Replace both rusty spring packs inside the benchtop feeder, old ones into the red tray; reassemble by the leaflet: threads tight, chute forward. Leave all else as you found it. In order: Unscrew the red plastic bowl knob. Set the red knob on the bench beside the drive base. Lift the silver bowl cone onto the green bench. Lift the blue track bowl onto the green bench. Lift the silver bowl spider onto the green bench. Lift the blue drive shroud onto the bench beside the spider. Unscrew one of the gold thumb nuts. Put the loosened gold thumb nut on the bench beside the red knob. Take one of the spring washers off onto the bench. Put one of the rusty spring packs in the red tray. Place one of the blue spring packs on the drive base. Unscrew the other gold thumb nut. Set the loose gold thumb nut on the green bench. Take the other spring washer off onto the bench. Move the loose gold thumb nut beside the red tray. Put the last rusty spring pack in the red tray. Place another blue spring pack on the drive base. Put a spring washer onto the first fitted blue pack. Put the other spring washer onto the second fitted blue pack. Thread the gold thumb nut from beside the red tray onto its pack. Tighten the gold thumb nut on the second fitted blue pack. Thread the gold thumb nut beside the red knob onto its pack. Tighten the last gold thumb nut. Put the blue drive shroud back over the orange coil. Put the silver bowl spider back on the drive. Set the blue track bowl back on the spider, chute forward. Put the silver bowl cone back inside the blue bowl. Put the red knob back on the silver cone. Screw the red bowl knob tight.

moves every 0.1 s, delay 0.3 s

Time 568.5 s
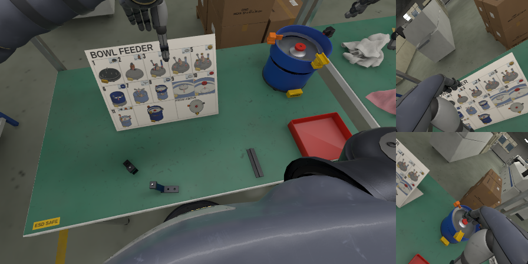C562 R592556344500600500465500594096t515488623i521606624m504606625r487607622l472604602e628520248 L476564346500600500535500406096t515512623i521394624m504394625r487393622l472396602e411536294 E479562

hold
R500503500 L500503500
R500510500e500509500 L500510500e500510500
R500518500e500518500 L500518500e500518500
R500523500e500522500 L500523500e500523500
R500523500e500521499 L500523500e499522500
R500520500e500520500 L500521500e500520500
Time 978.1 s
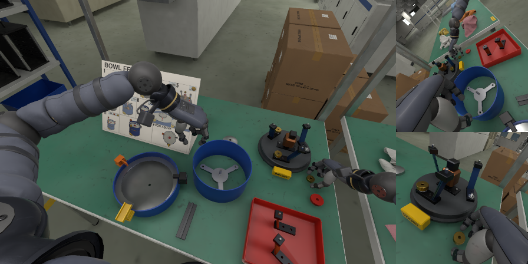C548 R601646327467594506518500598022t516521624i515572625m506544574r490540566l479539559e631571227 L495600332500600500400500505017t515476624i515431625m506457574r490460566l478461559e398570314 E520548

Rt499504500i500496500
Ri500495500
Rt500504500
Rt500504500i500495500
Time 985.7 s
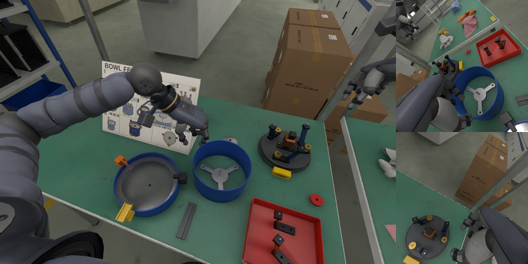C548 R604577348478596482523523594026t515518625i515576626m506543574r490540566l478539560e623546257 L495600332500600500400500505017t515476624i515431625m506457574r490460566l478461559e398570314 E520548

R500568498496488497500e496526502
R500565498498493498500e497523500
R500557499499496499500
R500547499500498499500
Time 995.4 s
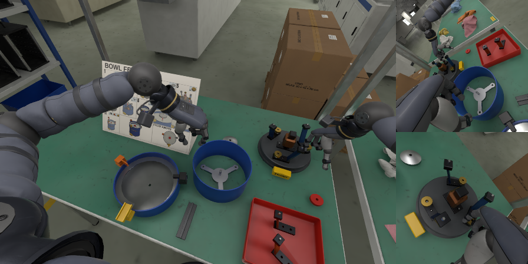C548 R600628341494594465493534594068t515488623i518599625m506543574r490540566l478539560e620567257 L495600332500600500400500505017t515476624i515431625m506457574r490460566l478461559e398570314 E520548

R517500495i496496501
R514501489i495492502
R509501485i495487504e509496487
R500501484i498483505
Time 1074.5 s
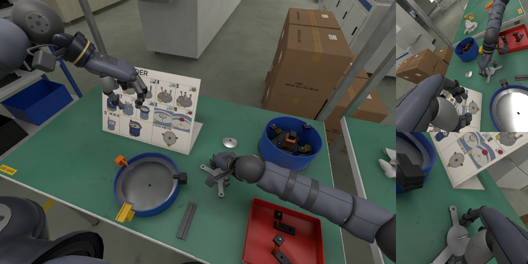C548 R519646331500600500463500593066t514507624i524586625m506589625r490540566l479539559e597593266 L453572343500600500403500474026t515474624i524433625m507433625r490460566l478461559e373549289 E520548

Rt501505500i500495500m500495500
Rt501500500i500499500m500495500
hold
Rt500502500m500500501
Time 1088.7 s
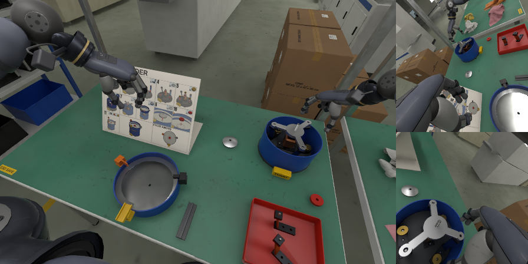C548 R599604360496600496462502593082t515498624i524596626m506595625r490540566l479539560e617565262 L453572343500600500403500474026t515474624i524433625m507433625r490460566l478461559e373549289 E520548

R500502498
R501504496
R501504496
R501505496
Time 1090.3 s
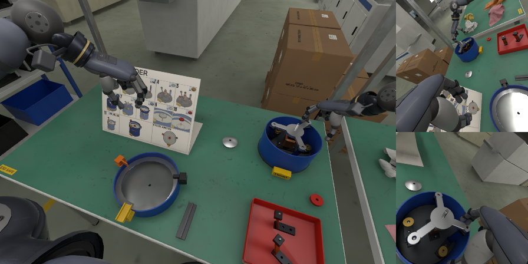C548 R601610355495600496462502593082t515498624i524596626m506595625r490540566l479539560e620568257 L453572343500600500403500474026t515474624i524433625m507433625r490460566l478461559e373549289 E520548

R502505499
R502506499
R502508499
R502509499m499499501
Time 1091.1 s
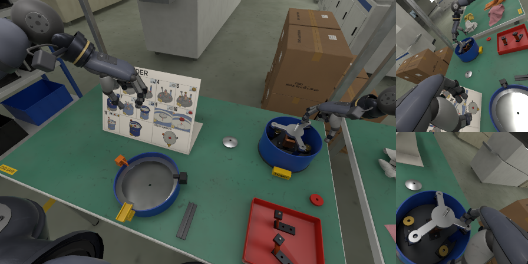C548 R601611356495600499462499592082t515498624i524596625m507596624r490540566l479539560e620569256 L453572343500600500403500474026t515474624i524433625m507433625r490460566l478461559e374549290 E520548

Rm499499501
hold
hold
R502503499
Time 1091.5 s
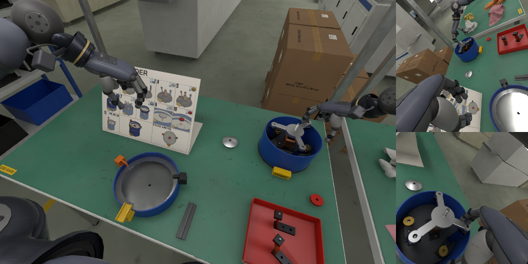C548 R601611355495600498462500592082t515498624i524596625m506595626r490540566l479539560e620569256 L453572343500600500403500474026t515474624i524433625m507433625r490460566l478461559e373549289 E520548

R502503498498501500500
R502504498
R502504499
R503504499m500497500
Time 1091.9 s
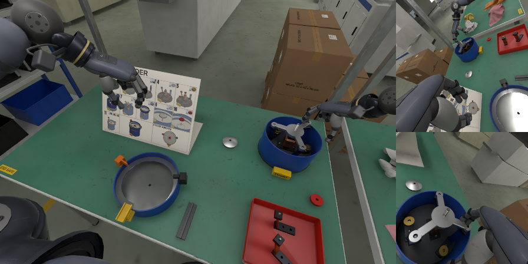C548 R601610355495600498462500593083t515498624i524596625m506597626r490540566l479539560e620569256 L453572343500600500403500474026t515474624i524433625m507433625r490460566l478461559e373549289 E520548

hold
R503505499m500496500
R503504498m499496500
R503504498
hold
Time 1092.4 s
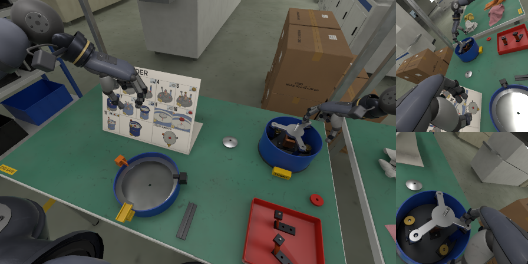C548 R602611355495600498462500593083t515498624i524596625m507597625r490540566l479539560e620569256 L453572343500600500403500474026t515474624i524433625m507433625r490460566l478461559e374549289 E520548

R502504499
hold
Rm500501500
hold
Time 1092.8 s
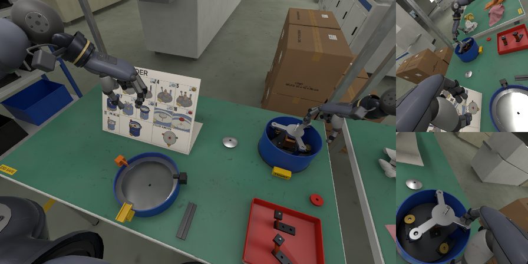C548 R602612354495600497462501593081t515498624i524596625m506594625r490540566l479539560e620569255 L453572343500600500403500474026t515474624i524433625m507433625r490460566l478461559e373549289 E520548

R500500500m501502500
hold
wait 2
R499494500 L492509494500505500500t500497500m499501500
R499488499i500499500 L484520488500510500500t501492499i499503500m499504499r500500499l501500499
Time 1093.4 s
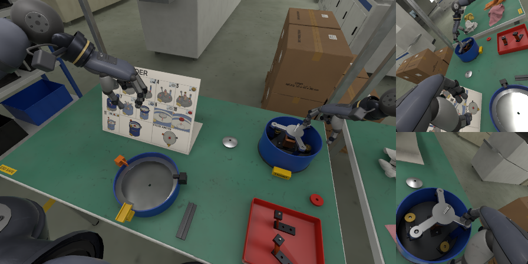C548 R603612354495600496463502593082t515498624i524596625m507595625r490540566l479539560e620569255 L453572343500600500403500474026t515474624i524433625m507433625r490460566l478461559e373549289 E520548

R498479499 L477532484500514500500t500496499i500501500m500502499r501500500l501500500
R494474497500498500500t500504500i500496500m500496500 L474541482500516500500t501489497i499505499m500506498r500500498l500499498
R479475493500495500500t500506501i500498500m500497500 L475546482500516499500t499500500i500501500m501500500r500500501l500500501
R462481487501492499500t501516501i500494501m500493500r500500497l500500498 L476548483500515499500t500495499i500503500m500503500r500500499l500500499
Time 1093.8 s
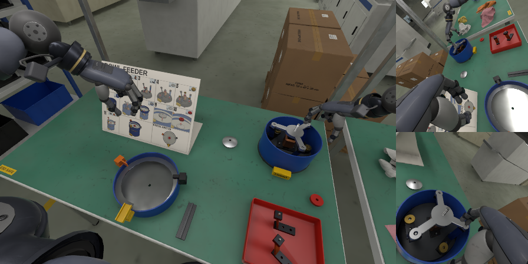C548 R602607354495600496463502593082t515498624i524595625m507595625r490540566l479539560e621567256 L447580339500600500401500487019t516468624i523434625m506435625r490460565l479461559e370544282 E520548

R448489482501490499500t500505500i500495500r501500500l501500500 L478549485500514500500t500504501i500499500m500499501r500500501l500500501
R440494479500488499500t500505500i500492500m500495500r500500501l500500501e500500500 L480550486500513500500t500505501i500500501m500499501
R436498478500487500500t500500499i500492499m500495500l500500501e497501504 L483551488500511500500m500498501
R436501478500487500500t500506500m500491500 L486551491500509500500
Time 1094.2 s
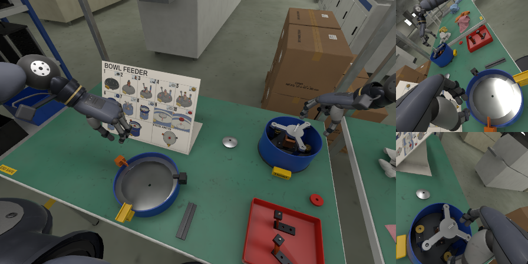C548 R588599349496600497453501588064t515510625i524589626m507589625r490540565l479539559e622566255 L437601331501600499400501509013t515465623i523437625m506438624r490460565l479461559e368539274 E520548

R436504478500487500500t500503500i500496500m500495500 L491546494500506501500
R436505478500487500500t500507500i500492500m500492500 L496537496
R436507478501488500500t500509500i500495500 L499520498501501500500
R436508477501488500500t500510500i500492500m500491500 L500506500
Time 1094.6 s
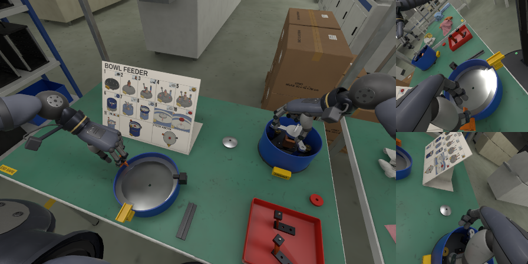C548 R560599339498600497437501578054t515513625i523581625m507581625r490540566l479539560e619567258 L431623327500600499403501522019t515470624i523436626m506436625r490460566l478461559e369541277 E520548

R437509477500487500500t500510500m500490500e479507522
R437512478500487500500t500506500i500492500e475507524
R438514479501487500500t500504500i500495500m500495500
R438516478501488500500t500504500i500495500m500495500
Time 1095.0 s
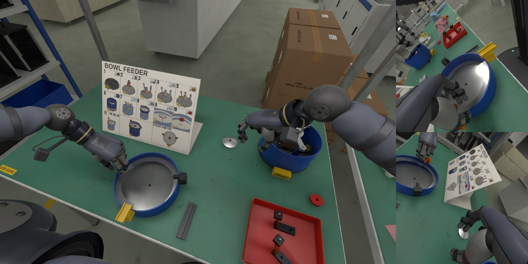C548 R532603330499600498423501564035t515522625i523573625m507572625r490540566l479539560e612571266 L430628327500600500403501523020t515470624i523436626m506436625r490460566l478461559e369543279 E520548

R438518478501488500500t500502500i500499500m500499500
R439520479501488500500t501511497i500494499m499494498r500500498l500500499
R443526480501488500500t500502500i500497500m500499500r500500499l501500500
R448531481501489501500t500508498i500496499m500496499r500500499l500500499
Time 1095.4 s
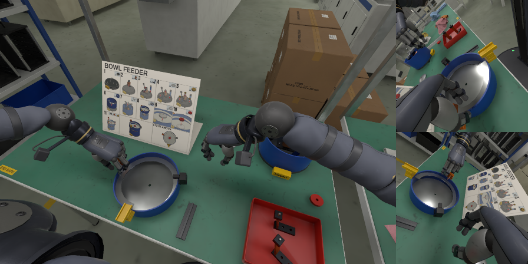C548 R505610320500600499413501549024t515527625i523567625m507565625r490540566l479539560e598576277 L430628327500600500403500523020t515470624i523436626m506436625r490460566l478461559e369543278 E520548

R461534486501492501500t499496501i500501501m500501501r500500501l500500501
R476532491501495500500i500501500
R490520496
R497507498m500501500
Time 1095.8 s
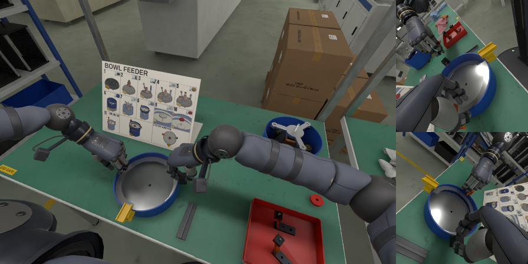C548 R484622313500600500406500535014t516534623i523563625m506562625r490540565l478539559e582584282 L431628327500600500403501523020t515470624i523436626m506436625r490460566l478461559e369543278 E520548

hold
hold
hold
hold
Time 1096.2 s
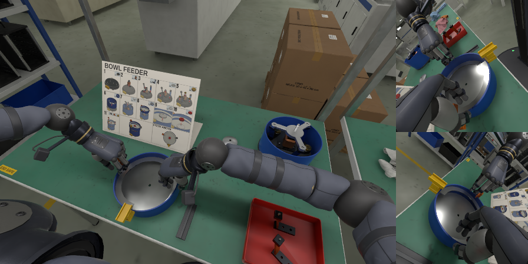C548 R481628312500600501406500533020t515529624i524565625m506564625r490540566l478539560e579587281 L430628327500600500403501523020t515470624i523436626m506436625r490460566l478461559e369543279 E520548

R501500501
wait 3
R500508501 L499509501
R499517502499501501500e499506497 L499517502500500501500
R499518501 L500517502
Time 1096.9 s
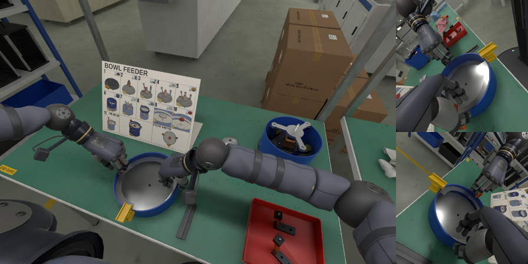C548 R481628312500600500406500533020t515529624i524565625m506564625r490540566l478539560e579587281 L430628327500600500403501523020t515470624i523436626m506436625r490460566l478461559e369543279 E520548

R500513500 L500512501
R500506499 L500506500
L500502499
R500500500
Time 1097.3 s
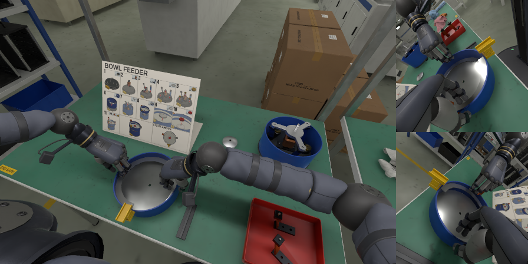C548 R480633313500600499406500534020t515529624i524565625m506564625r490540566l478539560e579589280 L430634327500600499403500523020t515470624i523436626m506436625r490460566l478461559e370546281 E520548

Rt500504500i500497500m500496500 Lt500497501i501506500m500504500
Rt500505500i500496500m500495500 Lt500496501m500505500
Rt500505500 Lt500496500i500507499m500505500
Rt500505500i500496500m500495500 Lt500494500i500507500m500505500
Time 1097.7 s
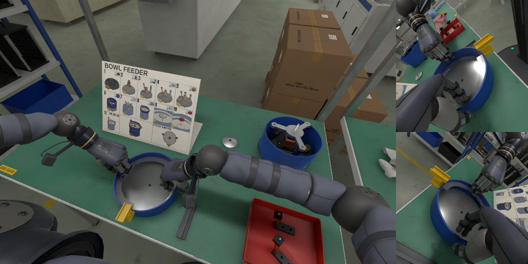C548 R480635313500600500406500534020t515529624i524565625m506564625r490540566l478539560e579589280 L430635328500600500403500523019t515470624i523436626m506436625r490460566l478461559e370546281 E520548

Rt500504500i500496500m500495500 Lt500494500i500506500m500505500
Rt500504500i500496500m500495500 Li500506500m500505500
Rt500504500i500496500m500495500 Lt500495500i499503499m500506500
Rt500504500i500496500m500495500 Lt501490496i498507497m499504497
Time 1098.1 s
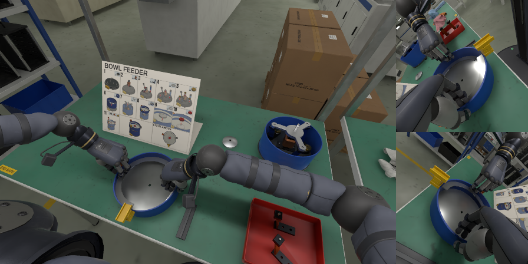C548 R480635313500600500406500534009t515535624i524560625m506558625r490540566l478539560e579589280 L430635327500600500403500523007t515465625i524445626m506442626r490460566l478461559e370546281 E520548

Rt500500499i500496500m500499500 Lt504468484i495517492m499513492r500500498l501500498
Rt500499499i500495500m500500499 Lt508453467i493527485m498522484r500500497
Rt501513496i499496498m500494497r500500499l501500499 Lt509450461i492530482m497524483l501500497
Rt504535484i497486493m499483491r500500497l501500497 Lt509450461i493531481m496523484r500500497
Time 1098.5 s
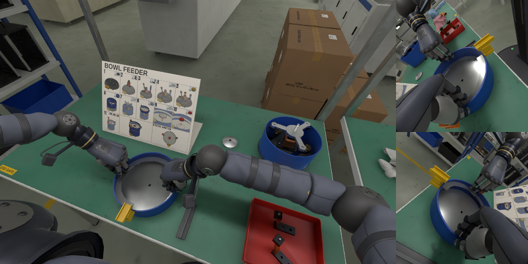C548 R480634313499600500406500534001t515538625i524555625m506554626r490540566l478539560e579589280 L430635327500600500403500523000t515461625i524447626m506447625r490460566l478461559e370546281 E520548

Rt508549468i494478487m497476484 Lt509451462i492530482r500500497l500500498
Rr500500497l501500497 Ll500500498
Rm498476484r500500497l501500497 Lr500500497l500500498
Rt508548465i493476486m497475483
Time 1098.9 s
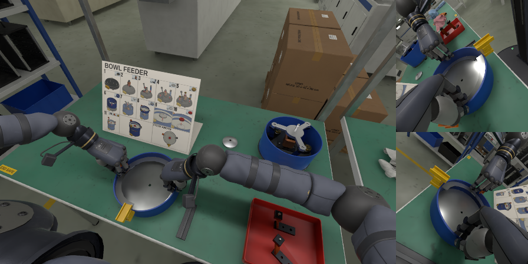C548 R480635313500600500406500534000t515540624i525553625m505552625r490540564l479539558e579589280 L430635327500600500403500523000t515459624i524448626m506448624r490460562l479461556e370546281 E520548

Rt509550461i493474484m497473481r500500497l500500498 Lr500499497l500499498
Rr500500497l500500498 L500500500500501500500
Rl500500498
Rr500501497l500501498 Lr499499498l500499498
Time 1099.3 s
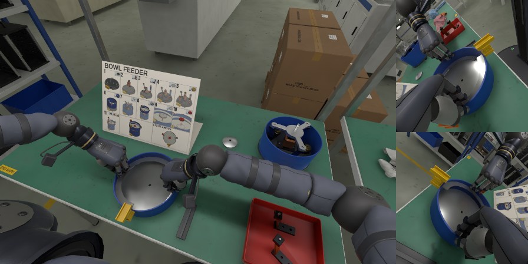C548 R480635313499600500406500534000t516541624i524553625m506552625r490540561l479539555e579589280 L430635327500600500403500523000t515459624i524448626m506448624r490460559l479460553e370546281 E520548

hold
hold
Rr500501499l500501499 L500500501m498523485r500498499l500499500
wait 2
Rt509550462r499501499l500501499
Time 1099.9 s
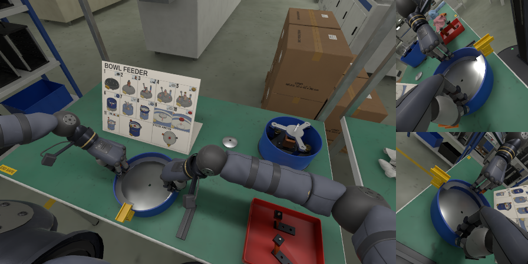C548 R480635312499600500406500534000t515541624i523553625m506552625r490541557l478541552e579589280 L430635328500600499403500523000t515459624i524448626m506448624r490458556l478458551e370546281 E520548

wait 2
R500493501 L500493500
R501484501 L501485501
R507470502 L508471502
R518459503 L518458504
R534455507500501500500 L534455508
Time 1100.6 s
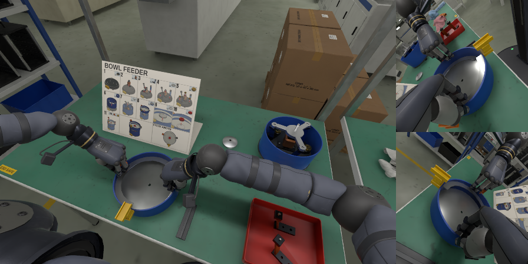C548 R481632312500600499406500534000t515541624i523553625m506552625r490542556l478542551e579588280 L430632328500600499403500524000t515459624i524448626m506448624r490457556l478458551e370545280 E520548

R548458512 L548459513500501500500
R556465515500501500500 L556465517500502500500
R558469516500501500500 L559469518
R560472516 L560472517500501500500e530529546
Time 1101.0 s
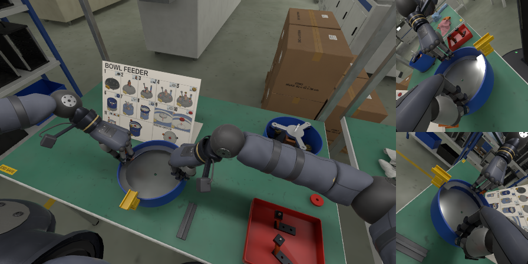C548 R494615316499600500406500535000t515541624i523553625m506552625r490542556l478542551e590579280 L443615332500600499403500524000t515459624i524448626m506448624r490457556l478458551e371548284 E520548

R561474516500502500500 L561474517500501500500e537523549
R562476515 L562476517501502500500
R562478516e526485480 L562478518
R563480517500501499500e523484481 L562479518501501500500
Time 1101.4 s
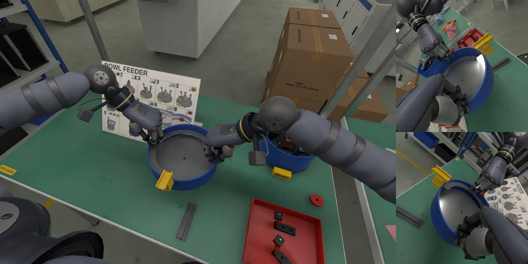C548 R519603323499600500407499536000t516541624i523553625m506552625r490542556l478542551e606572271 L469604339500600499403500526000t515459624i524448626m506448624r490457556l478458551e383560303 E520548

R563481516500502499500e520485482 L562481518500501500500
R562483515 L563482518500502500500
R563484516500502499500 L563483518501502500500
R563485516 L563485518
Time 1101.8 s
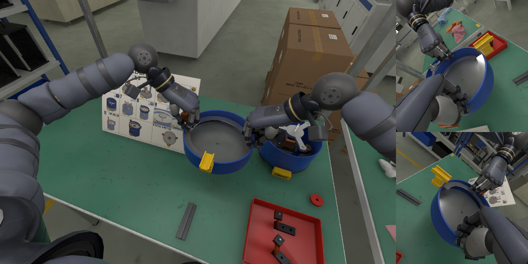C548 R545595330499600500408499538000t516541624i523553625m506552625r490542556l478542551e616566262 L496595347500600499404500528000t515459624i524448626m506448624r490457556l478458551e406565321 E520548

R563486516 L563487518501501500500
R563488516500502500500 L563488519501502499500
R562490516 L562490519
R559493514500501499500t508550462r500501500e498486506 L559493518501501500500e567482500
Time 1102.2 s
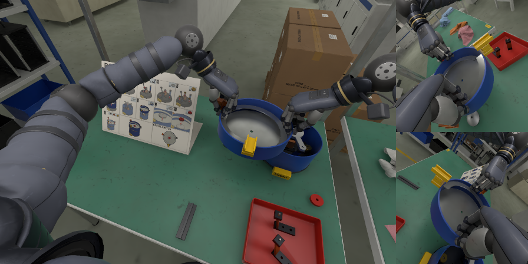C548 R572589337499600500408499540000t516541624i523553625m506552625r490542556l478542551e620563258 L523589355499600499405500530000t515459624i524448626m506448624r490457556l478458551e434562332 E520548

R555495513500501499500e495485510 L556496517501501500500e567480493
R547502511e493490512 L547503515e563484488
R538510509500501499500e492495512 L538511512502501499500e554488483
R522510506e493497508 L522511508502501499500
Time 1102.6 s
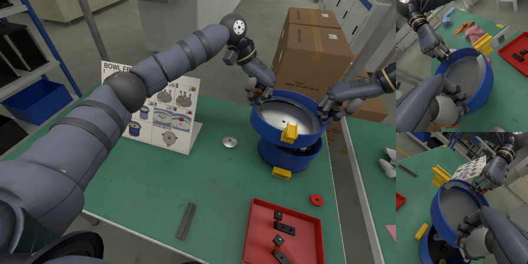C548 R598587344498600500409499542000t515541624i523553625m506552625r490542556l478542551e619558261 L550587363499600498405500532000t515459624i524448626m506448624r490457556l478458551e464555332 E520548

R508503502 L507504504
hold
hold
R498497498500501499500
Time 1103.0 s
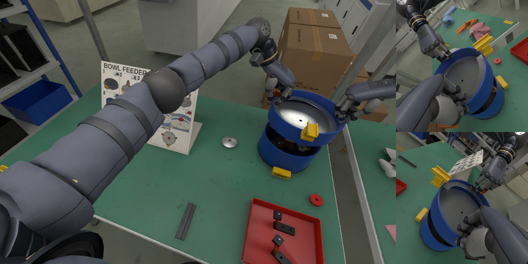C548 R609591347498600499409499542000t515541624i523553625m506552625r490543556l478542551e615556265 L561591366499600499406500533000t515459624i524448626m506448624r490457556l478458551e480552327 E520548

R500498499500501499500 L499498499
R501499499 L499499499
R500500498501500499500t507549463 L498501498
R498501497 L497502497501500499500
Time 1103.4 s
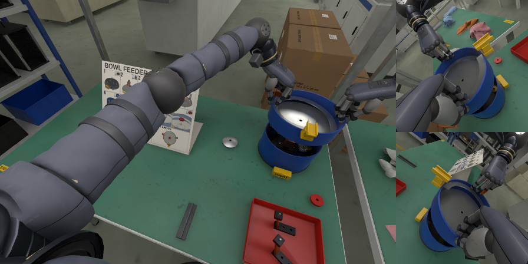C548 R609591347499600500410500543000t515541624i523553625m506552625r490543556l478542551e616556265 L561591367500600500405500533000t515459624i524448626m506448624r490457556l478458551e480552327 E520548

R499501497502499498500 L497503496502500499500
R499502498 L497503497502500499500
R500503498 L498503498
R500503498 L499504499t507451462i491531481m498522485
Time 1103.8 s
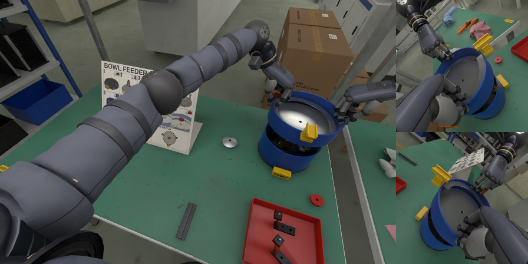C548 R609592346501600501409500542000t515541624i523553625m506552625r490543556l478542551e617557263 L561593366501600501405501532000t516459624i524448626m506448624r490457556l478458551e477554328 E520548

R500503499 L499504500
R500504499 L499503499
R500504499 L499503499
R500503499 L499504499
